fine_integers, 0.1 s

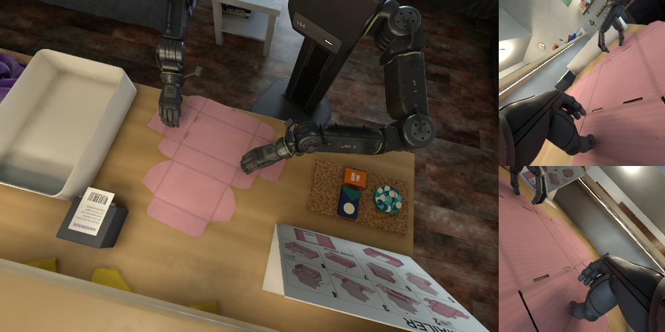R 644 -178 21, 29 14 -95, 75 59 31, 37, tips 12 17 103, 18 66 105, 3 68 105, -10 69 102, -23 70 92. L 601 115 21, 29 -13 -95, -75 58 -31, 36, tips 12 -18 103, 18 -66 105, 3 -67 105, -10 -69 102, -23 -70 92. Base. Camera 815 220 711, -28 -15 -95, -63 77 6
64434,-17757,2132,12857,26163,3761,3693,1203,1738,10324,1761,6631,10512,341,6751,10474,-1041,6855,10226,-2306,6959,9175,60111,11521,2092,-12987,26105,-3725,3586,1209,-1816,10312,1760,-6608,10513,346,-6715,10468,-1042,-6853,10223,-2305,-6959,9175,0,0,0

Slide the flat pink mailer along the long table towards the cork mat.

64540,-17766,1709,12869,26187,3728,4881,1314,598,10426,1758,6716,10517,342,6809,10486,-1046,6852,10226,-2359,7007,9156,60236,11531,1637,-13025,26128,-3696,4886,1321,-564,10508,1758,-6717,10517,346,-6778,10480,-1046,-6833,10221,-2358,-7006,9156,10,-13,0
